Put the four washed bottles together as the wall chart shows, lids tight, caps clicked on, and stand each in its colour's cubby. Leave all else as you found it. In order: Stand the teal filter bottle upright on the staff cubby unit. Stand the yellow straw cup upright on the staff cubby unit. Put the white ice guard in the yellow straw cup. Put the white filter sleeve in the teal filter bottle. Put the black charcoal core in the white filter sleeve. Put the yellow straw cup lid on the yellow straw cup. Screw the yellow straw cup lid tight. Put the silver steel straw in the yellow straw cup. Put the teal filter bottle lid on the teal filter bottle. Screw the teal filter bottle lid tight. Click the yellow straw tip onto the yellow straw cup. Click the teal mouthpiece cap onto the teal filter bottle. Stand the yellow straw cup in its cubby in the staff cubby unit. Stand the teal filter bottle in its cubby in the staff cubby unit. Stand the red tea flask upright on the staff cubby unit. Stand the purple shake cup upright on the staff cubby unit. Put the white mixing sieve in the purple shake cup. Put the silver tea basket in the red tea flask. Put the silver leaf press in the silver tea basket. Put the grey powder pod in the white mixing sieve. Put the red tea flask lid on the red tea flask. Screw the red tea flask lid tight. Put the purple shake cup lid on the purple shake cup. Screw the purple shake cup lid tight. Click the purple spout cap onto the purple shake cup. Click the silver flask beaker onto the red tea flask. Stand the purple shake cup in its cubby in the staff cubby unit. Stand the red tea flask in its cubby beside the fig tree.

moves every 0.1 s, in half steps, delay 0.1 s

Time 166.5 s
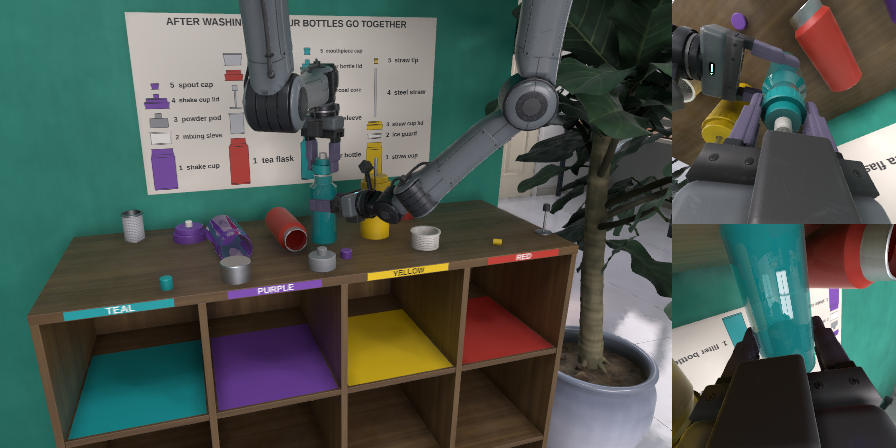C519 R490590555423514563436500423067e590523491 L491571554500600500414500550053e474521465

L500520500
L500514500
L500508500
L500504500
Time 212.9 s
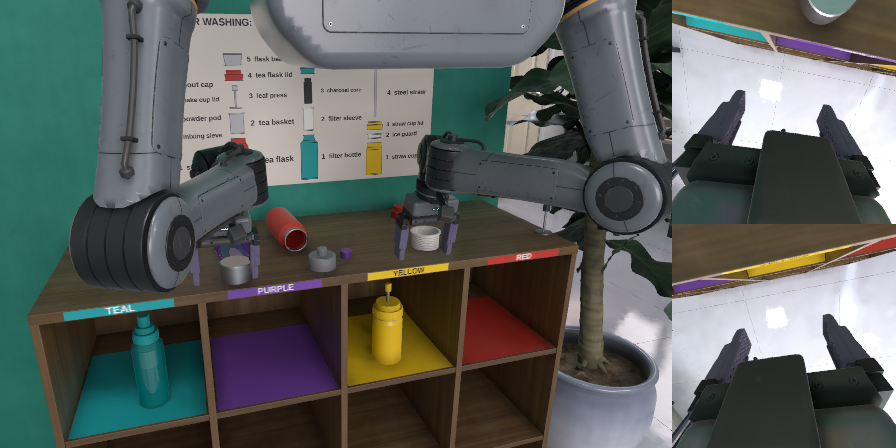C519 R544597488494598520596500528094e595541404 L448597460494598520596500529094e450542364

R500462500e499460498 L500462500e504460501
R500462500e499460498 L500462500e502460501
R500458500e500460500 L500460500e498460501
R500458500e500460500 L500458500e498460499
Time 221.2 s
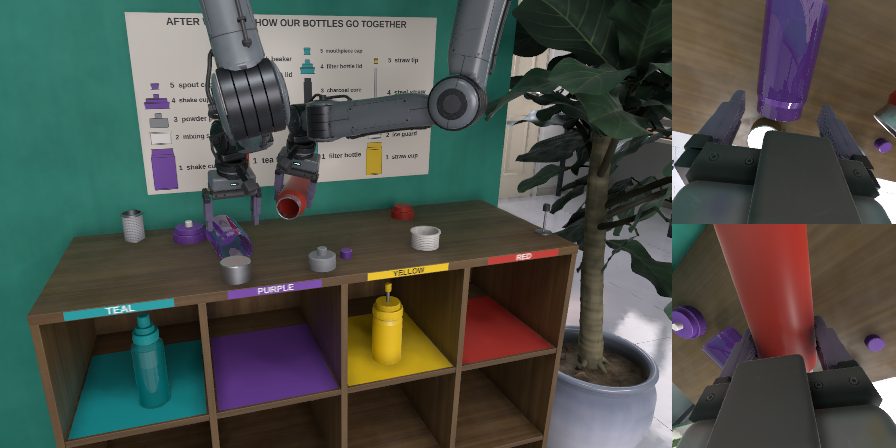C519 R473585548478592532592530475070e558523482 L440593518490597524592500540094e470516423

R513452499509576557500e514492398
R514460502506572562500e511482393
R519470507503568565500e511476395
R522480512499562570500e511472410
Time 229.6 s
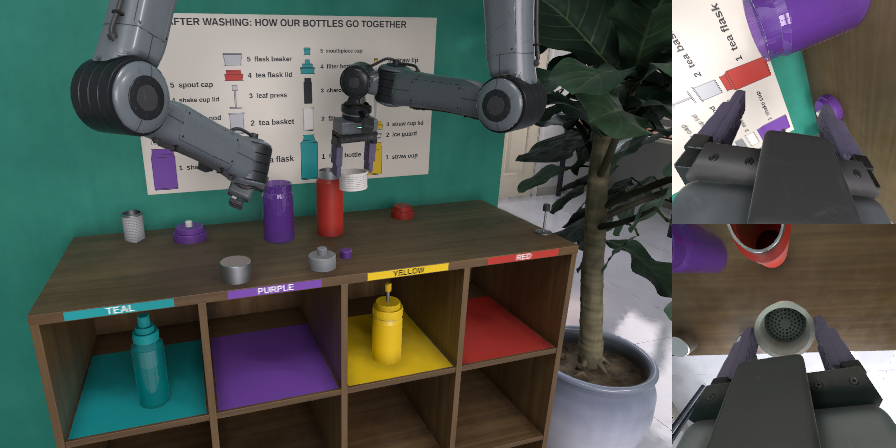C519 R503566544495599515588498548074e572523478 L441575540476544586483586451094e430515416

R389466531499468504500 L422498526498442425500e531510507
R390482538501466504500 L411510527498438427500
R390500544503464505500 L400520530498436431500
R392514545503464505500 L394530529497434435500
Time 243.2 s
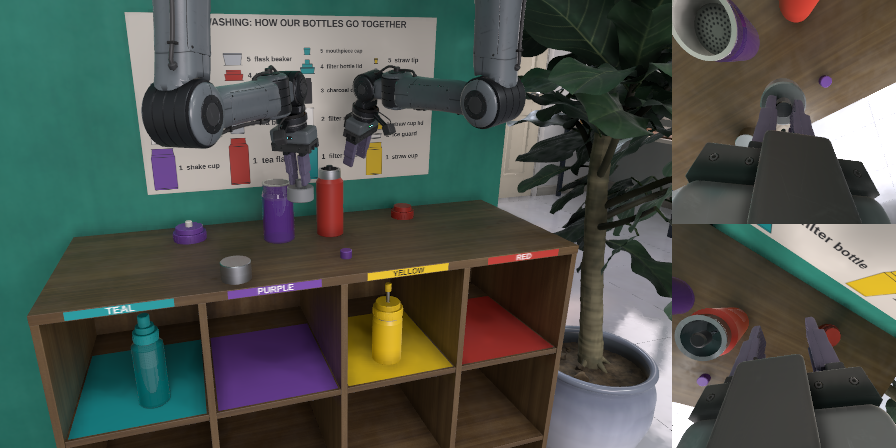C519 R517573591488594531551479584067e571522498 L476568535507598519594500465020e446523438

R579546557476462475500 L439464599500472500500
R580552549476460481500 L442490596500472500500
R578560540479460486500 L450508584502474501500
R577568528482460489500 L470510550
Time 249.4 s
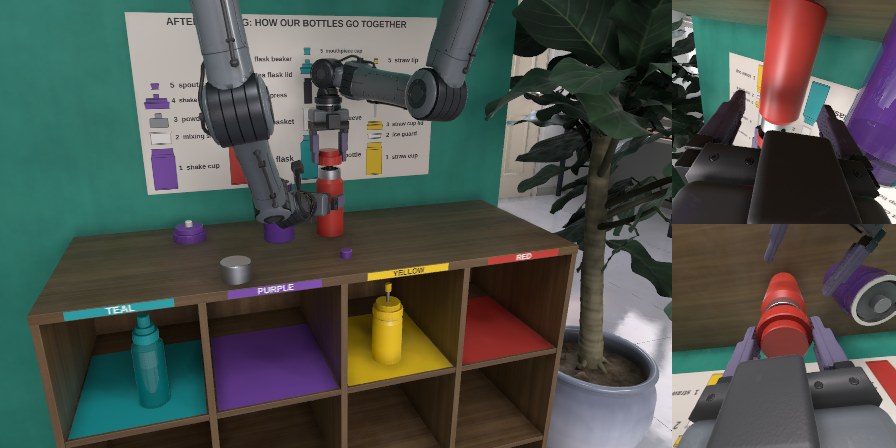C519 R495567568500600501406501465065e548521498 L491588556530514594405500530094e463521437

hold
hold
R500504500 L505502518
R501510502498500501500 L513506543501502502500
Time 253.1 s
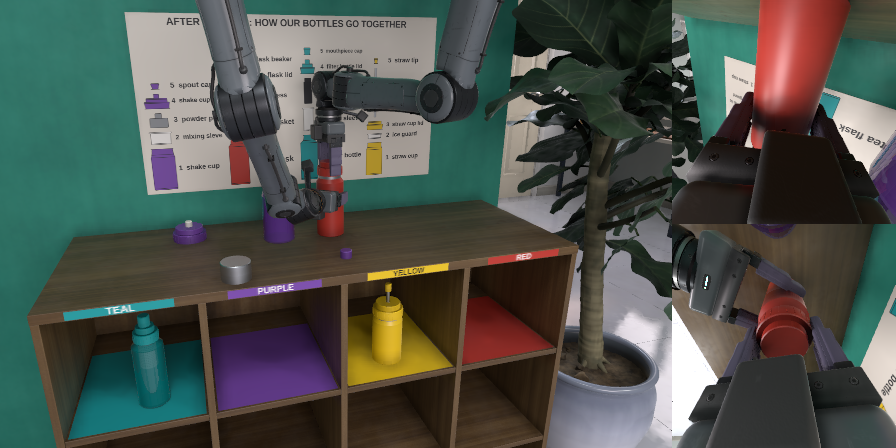C519 R495574568500600500481500598065e554521500 L496590571531514594405499531071e464522455

R500504500499612502500
R500504500499612502500e490496514
R498504499500612500500
R499504498500612500500
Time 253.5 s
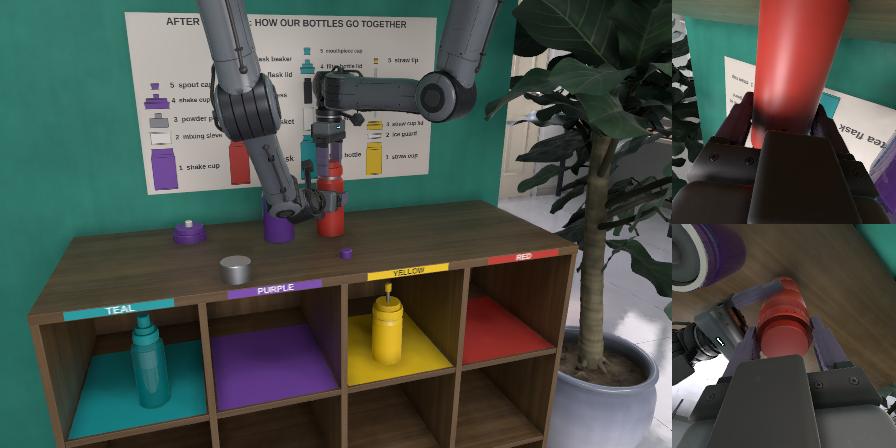C519 R495575569500600500562500579065e553520504 L496590571531514594405500531071e464522455

R499504498499614502500
R498504499499612502500
R498504499499612502500
R498504499499612502500
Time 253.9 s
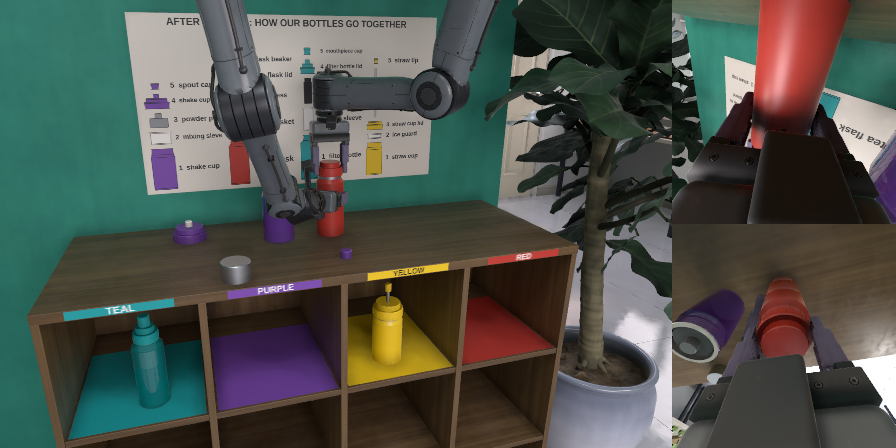C519 R496575569501600500600499505065e550519507 L496590571531514594405500531071e464522455

R498504499499612502500e484494506
R498504499499612502500e491500495
R499504498501610502500e494502490
R499504498501590502500e494502490
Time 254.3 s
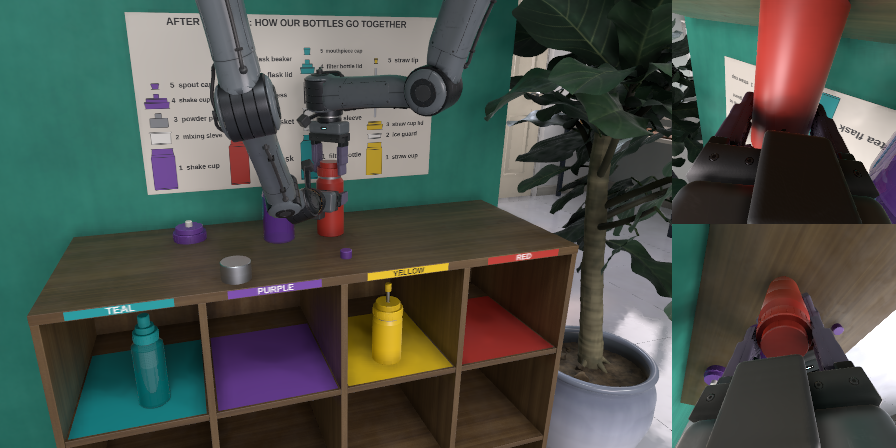C519 R496575569501600499570499428065e549518509 L496590571531514594405499531071e464522455

R498504499499562502512e496502491
R498504499499534502500
hold
hold
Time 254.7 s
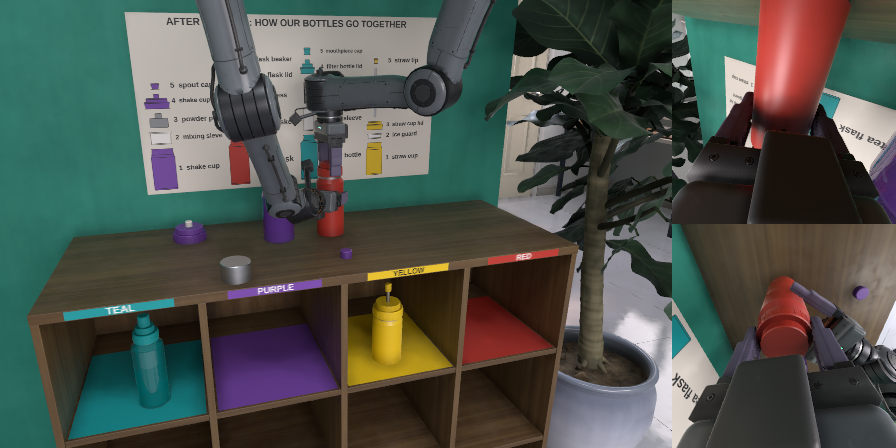C519 R496575569500600499537499407065e549518509 L496590571531514594405500531071e464522455

hold
hold
R498500499502498501500
R500500500500478500500
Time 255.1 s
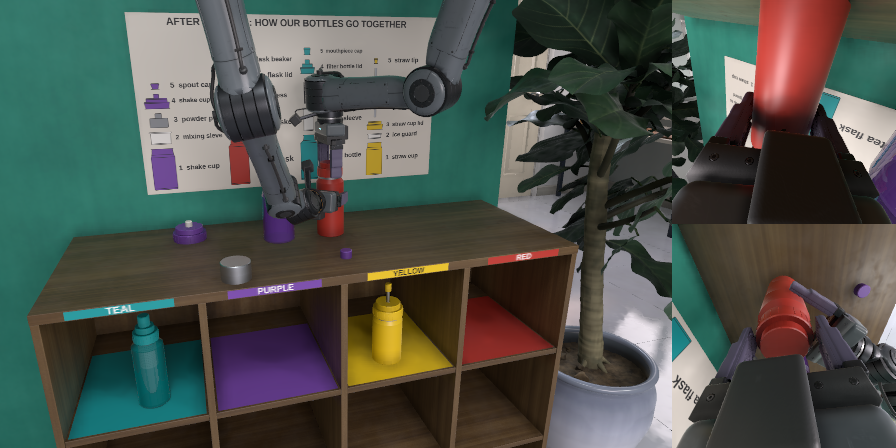C519 R495575568500600499537500407077e548518508 L496590571531514594405499531071e464522455

R500500500500452500500
R499500502500422500500
R500500500500400500500
R500500500500390500500
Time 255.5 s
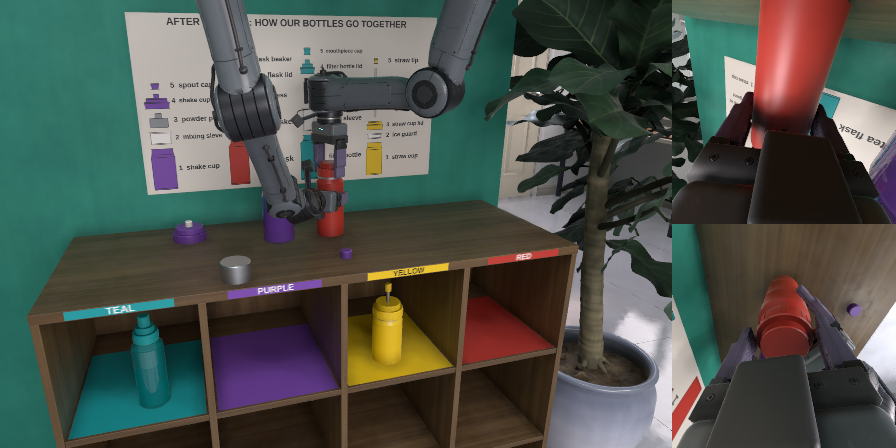C519 R495575568500600499574499433077e551520506 L496590571531514594405499531071e464522455

R500500500499390502500
R500500500499390502500
R500500500501390502500
R500500500502390501500
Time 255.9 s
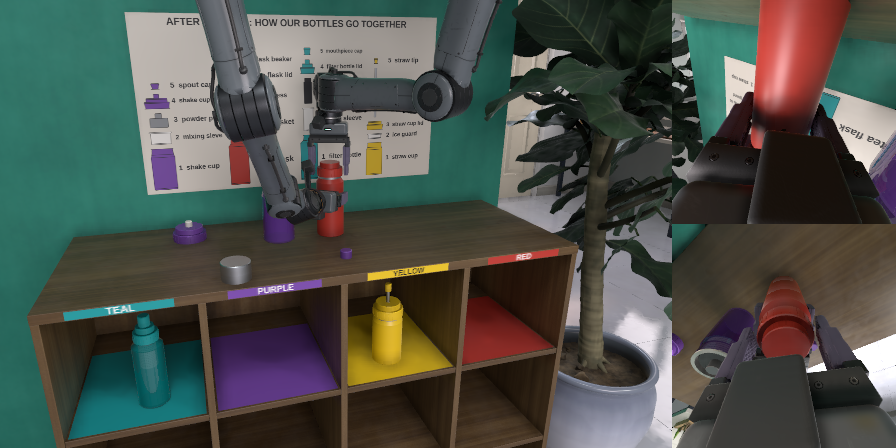C519 R495575568500600499599500512077e553521501 L496590571531514594405499531071e464522455

R500500500500390500500
R500500500500390500500
R500500500499398502500
R500500500500438500500
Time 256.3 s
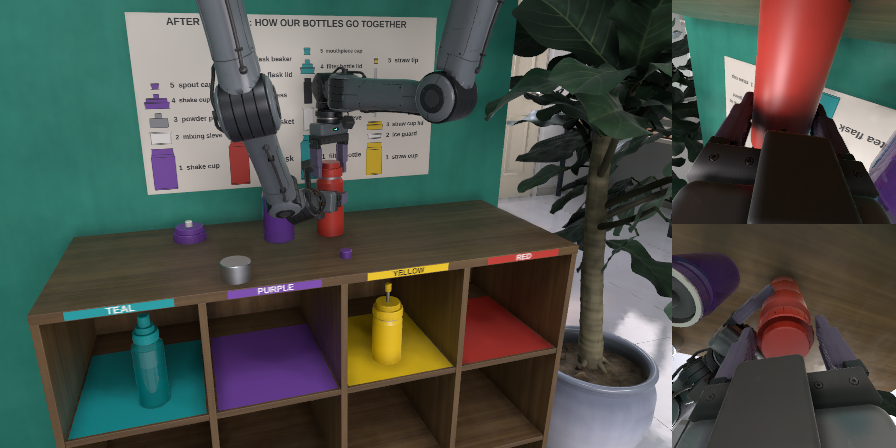C519 R495575568500600500557500583077e553521499 L496590571531514594405499531071e464522455

R500500500500480500500
hold
hold
R500500500500454500500
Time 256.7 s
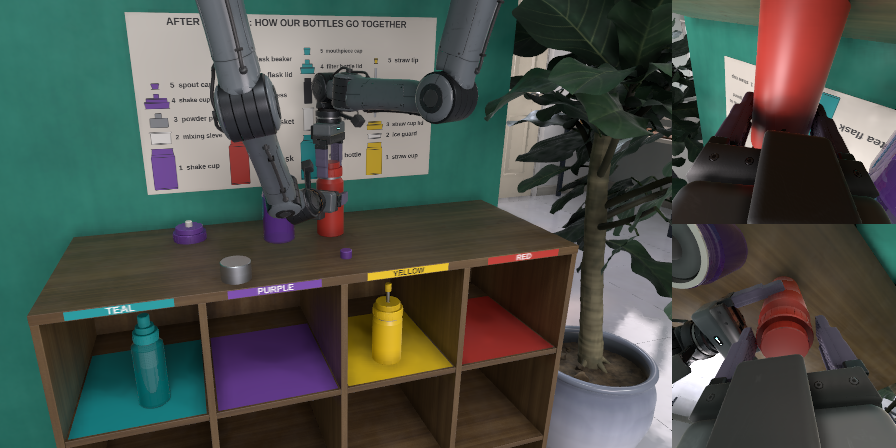C519 R495575568500600500541500591077e553521499 L496590571531514594405499531071e464522455

R500500500500406500500
R500500500500390500500
R500500500500390500500
R500500500499390502500
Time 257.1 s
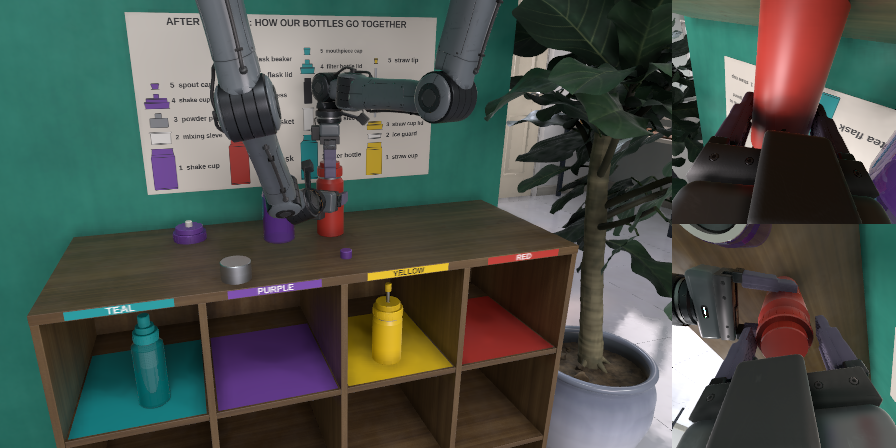C519 R495575568500600500474500597077e552521499 L496590571531514594405499531071e464522455

R500500500499390502500
R500500500500390500500
R500500500500390500500
R499500502500390500500
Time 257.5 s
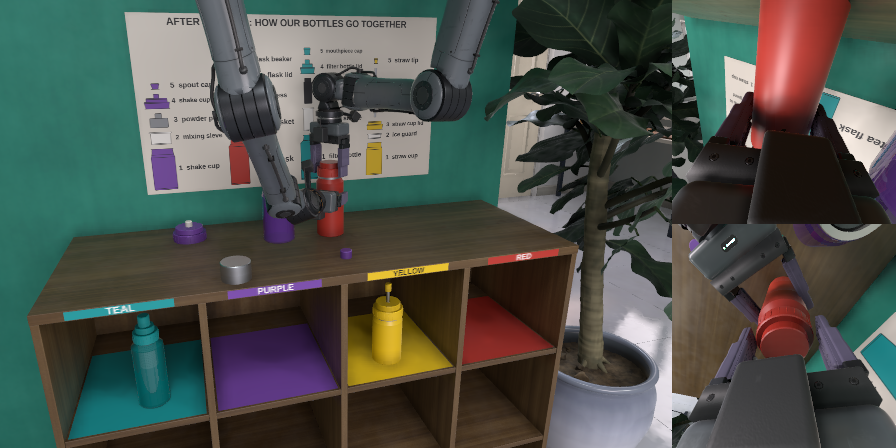C519 R495575568500600500410500544077e550521500 L496590571531514594405499531071e464522455

R499500502500394500500
R500500500500414500500
R500500500500440500460
R501500498498468499460
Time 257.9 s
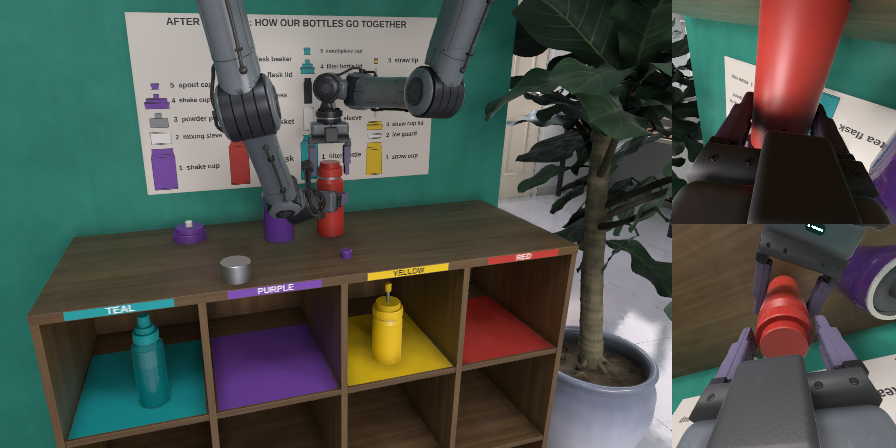C519 R495575568500600500404500473077e547519503 L496590571531514594405499531071e464522455

R500500500500490500460
R500500500500500500460
R500500500500502500490
R500500500500502500490
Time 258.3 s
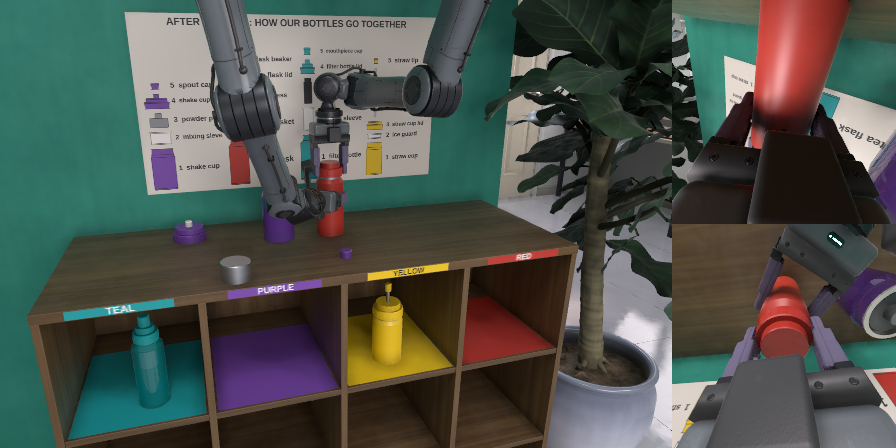C519 R495575568500600500406500465065e547519503 L496590571531514594405499531071e464522455

R500500500500504500490
R500500500500522500500
R500500500500544500500
R500500500500572500500
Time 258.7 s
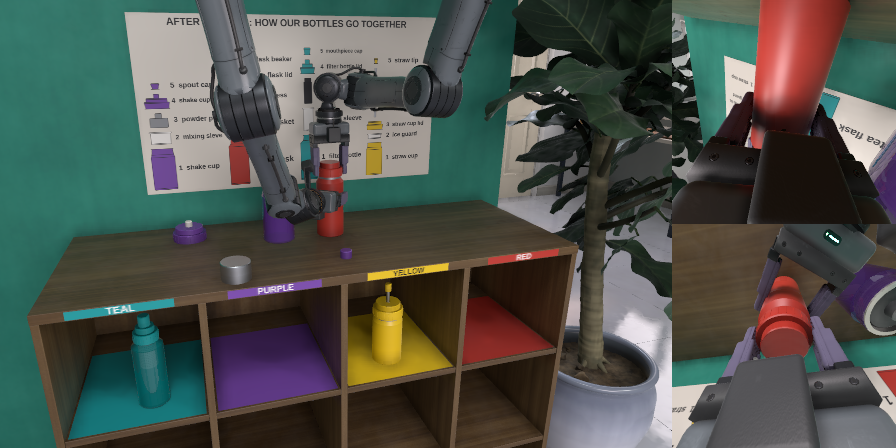C519 R495575568500600500403500476065e548520503 L496590571531514594405499531071e464522455

R500500500500594500500
R500500500500602500500
R500500500500602500500
R498502499500602500500
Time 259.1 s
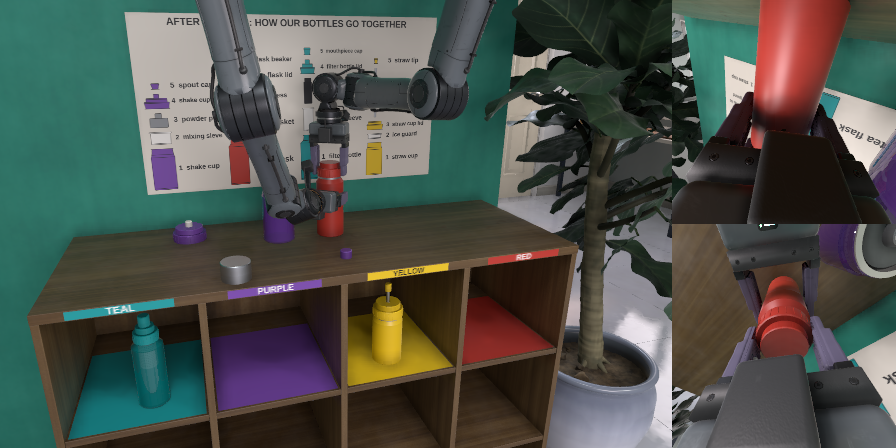C519 R495576568500600500411500545065e550521500 L496590571531514594405499531071e464522455

R500502500500602500500
R500502500500600500500
R500502500500602500500
R500502500500602500500
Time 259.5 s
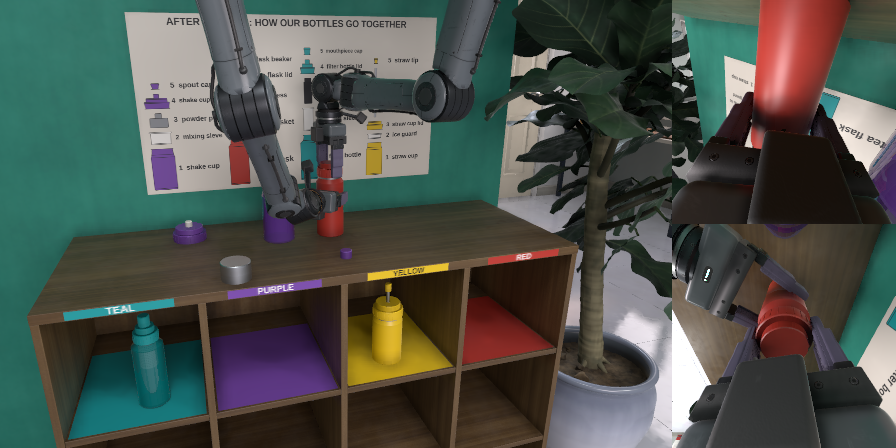C519 R495576568500600500470500595065e553521499 L496590571531514594405499531071e464522455

R500502500500602500500
R498502499500602500500
R500502500500602500500
R500502500500602500500
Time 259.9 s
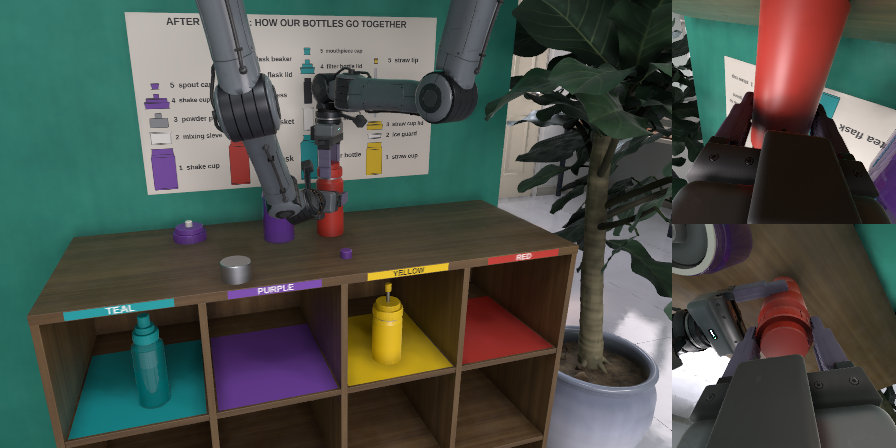C519 R495576568500600500547500588065e554521499 L496590571531514594405499531071e464522455

R500502500500600500500
R500502500500596500500
R500502500500590500500
R500502500500578500500
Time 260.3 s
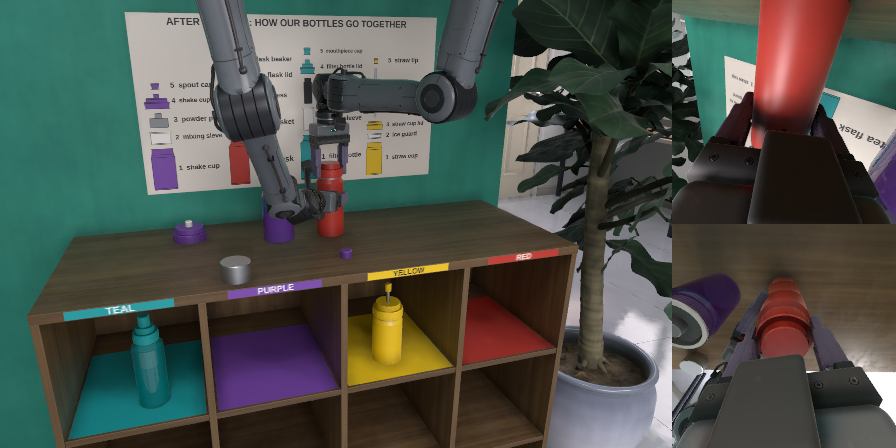C519 R495576568500600500595500532065e553521501 L496590571531514594405499531071e464522455

R498502499500564500500
R498502499500558500500
R499502502499552502460e489494511
R499502502499542502490
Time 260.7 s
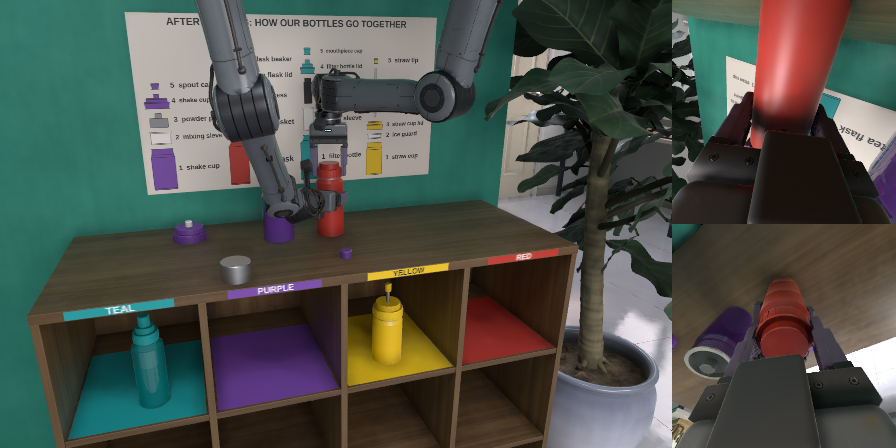C519 R495576568500600500599500487064e552520503 L496590571533514593406500534071e463522455

R499502502500530500490
R500502500500518500490
hold
hold
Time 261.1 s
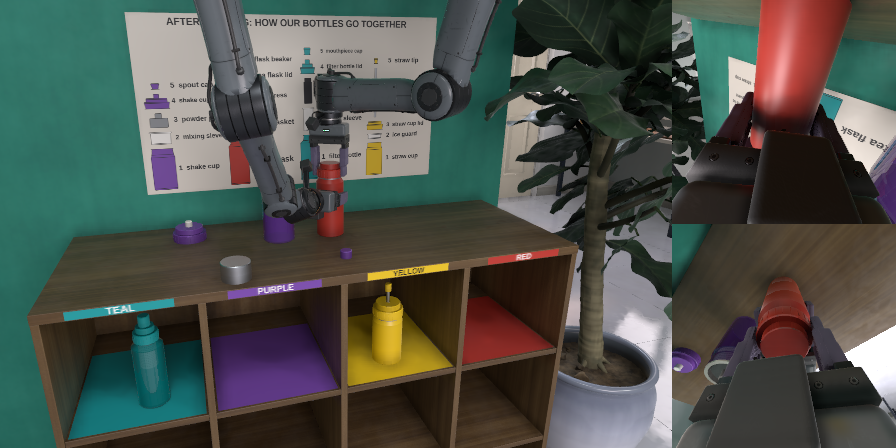C519 R496576568500600500596499472064e552520504 L496590571534514593406500534070e462522455

R498502499499508502500
hold
hold
R498502499499508502513 L499500498502492501524
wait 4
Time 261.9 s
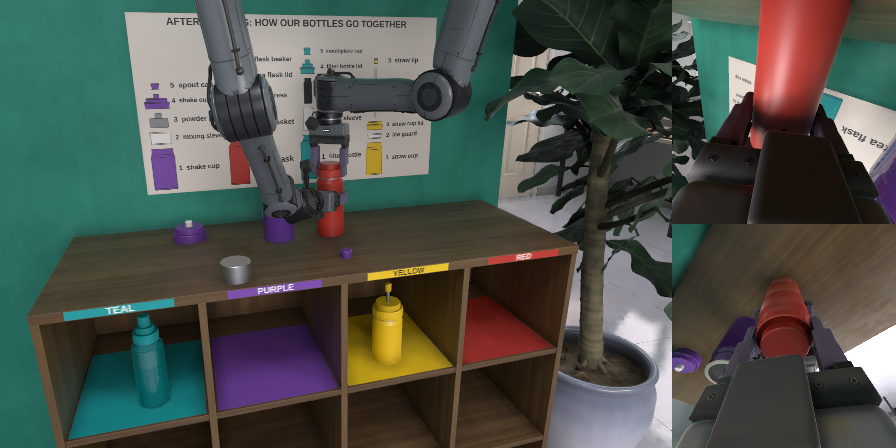C519 R496576568500600500595500470065e552520504 L496590571533514593406500534080e463522455

hold
hold
hold
L498498493
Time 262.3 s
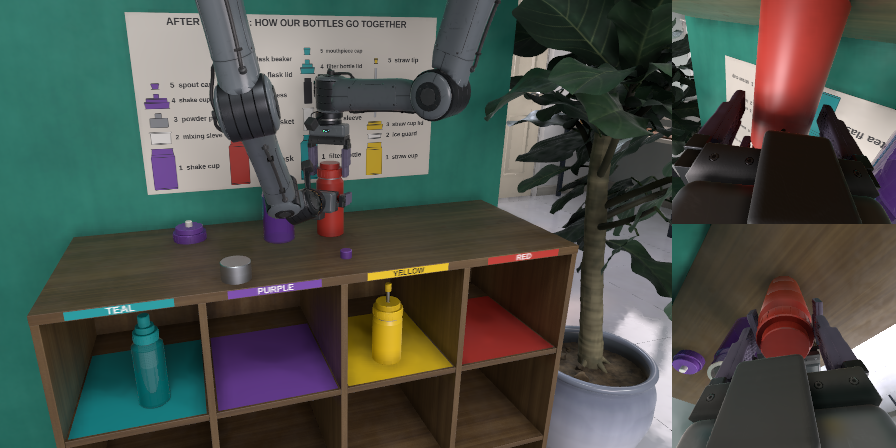C519 R495576568500600499595500468077e551520503 L496590571531514594405499531094e464522455

L492496477
R500500500 L486496454499500502500
L479494434499502504500
L476496416495508517500e481494405
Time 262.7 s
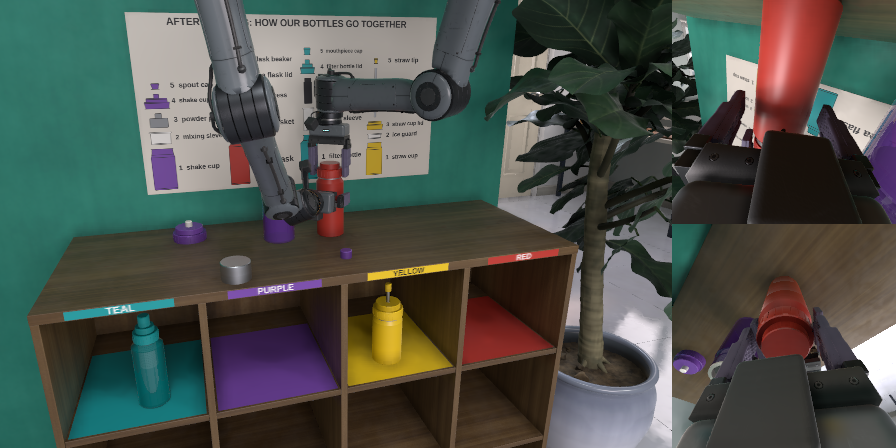C519 R495576568500600500595500468077e551520503 L494589564531514594405499531094e464522444

L471500403489516539500e467488389
L457506403483520553500
L430510414481518561500
R497486497506508500500 L409512433478514563500
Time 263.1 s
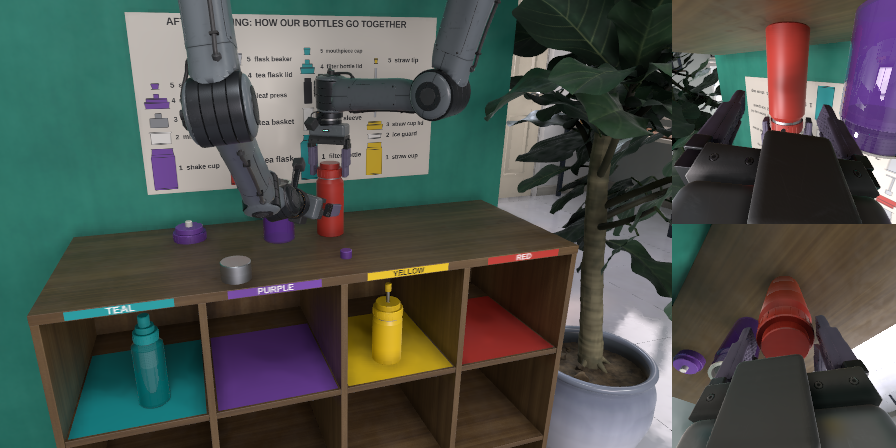C519 R495576568500600499595500468077e551520503 L485590543534535587414473544094e455518420

R493464488516522502500 L393516452476510562500
R484460475526536509500 L386520470475508560500e454488473
R468472464534548518500 L381524488472506555500e453498497
R457488459537550525517 L379526504470504550500e457508519
